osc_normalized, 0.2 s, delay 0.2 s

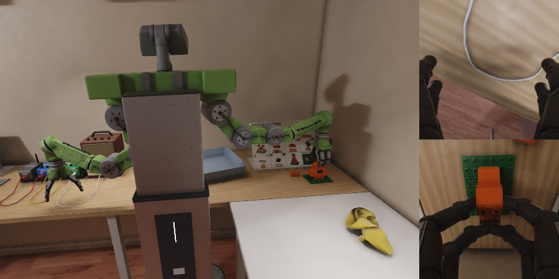R 209 -780 100, 1 -4 -100, 100 5 1, 24, tips 19 -19 146, 18 21 146, -18 5 140, -18 -5 141. L 155 567 64, 0 0 -100, 51 -86 0, 126, tips 18 74 147, 18 -74 147, -18 -74 147, -18 74 147. Base. Camera -912 -102 673, 94 -6 -33, -8 -100 -4

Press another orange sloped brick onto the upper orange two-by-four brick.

[0.000, 0.002, 0.001, 0.000, 0.000, 0.000, 0.85, 0.000, 0.000, 0.000, 0.000, 0.000, 0.000, 0.000, 0.000, 0.000, 0.000, 0.000, 0.000, 0.000, 0.000, 0.000, 0.000, 0.000, 0.000, -1.00, 0.000, 0.000, 0.000, 0.000, 0.000, 0.000, 0.000, 0.000, 0.000, 0.000, 0.000, 0.000, 0.000, 0.000, 0.000]
